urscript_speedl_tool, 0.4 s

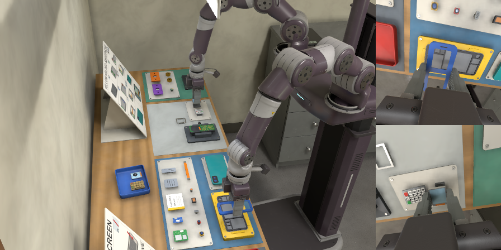R 46 1019 1543, 0 100 -1, -16 1 99, 31. L 156 971 856, 0 100 0, -16 0 99, 46. Base. Camera 1070, 0 61 80, 100 -1 0

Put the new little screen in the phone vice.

speedl(in_tool([0.033, -0.183, -0.035, -0.05, 0.04, 0.00]), a=5) # right
rq_move(177) # right
speedl(in_tool([0.000, 0.000, 0.000, 0.00, 0.00, 0.00]), a=5) # left
rq_move(157) # left
set_base([0.000, 0.000, 0.000])
